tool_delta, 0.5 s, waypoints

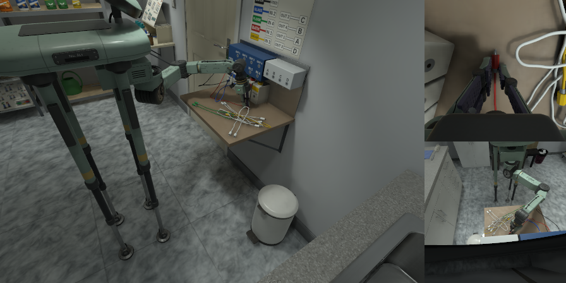R 222 674 1198, 24 97 -5, -56 9 -83, 13. Base. Camera 1495, 2 63 78, 100 -2 0

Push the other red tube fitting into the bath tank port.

R498498463500500498487 B500500500
